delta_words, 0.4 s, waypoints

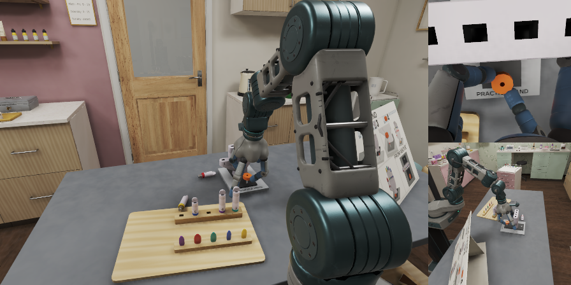R 110 408 644, -3 98 19, 85 13 -52, 24, tips 0 -21 157, 99 0 155, 0 22 157, -99 0 155. Base. Camera 1322, 0 41 91, 100 0 0

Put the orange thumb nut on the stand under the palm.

R right 1 down 6 near 1 tipaway 0 close 15t500504498i500500500m500493497r500500500 B500500500
